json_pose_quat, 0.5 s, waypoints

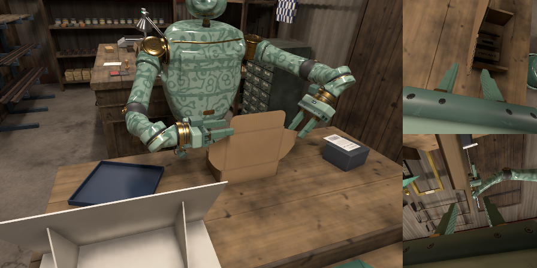R 596 -128 235, 4 100 1, -100 4 0, 50. L 606 140 184, -3 -58 -82, -100 5 0, 44. Base. Camera 1201 -440 583, -82 31 -48, 35 94 2
{"right": {"position": [0.596, -0.128, 0.235], "rotation": [0.511, -0.490, 0.507, 0.491], "gripper": 0.050}, "left": {"position": [0.606, 0.140, 0.184], "rotation": [0.219, 0.658, -0.690, 0.209], "gripper": 0.044}, "base": [0.000, 0.000, 0.000]}

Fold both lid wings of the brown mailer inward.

{"right": {"position": [0.597, -0.111, 0.236], "rotation": [0.519, -0.491, 0.503, 0.487], "gripper": 0.001}, "left": {"position": [0.608, 0.128, 0.168], "rotation": [0.219, 0.653, -0.693, 0.211], "gripper": 0.000}}
